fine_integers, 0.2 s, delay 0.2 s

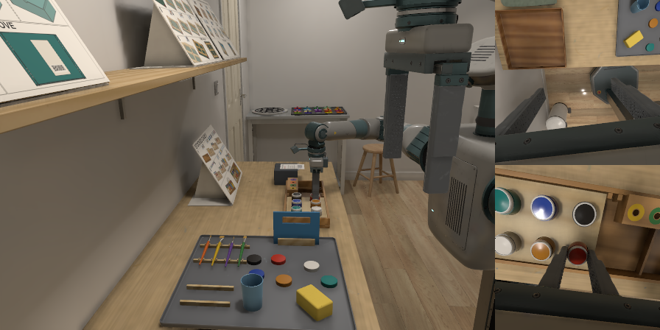R 367 -531 56, 0 0 -100, -11 -99 0, 38. L 395 395 477, 0 0 -100, 0 -100 0, 128. Base. Camera 594 861 627, 3 -95 -30, -100 -2 -4
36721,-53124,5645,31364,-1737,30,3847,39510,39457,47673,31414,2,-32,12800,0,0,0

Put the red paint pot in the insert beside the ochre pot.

36717,-53090,5455,31371,-1738,49,5346,39508,39452,47673,31415,2,-32,12800,3,-2,-2
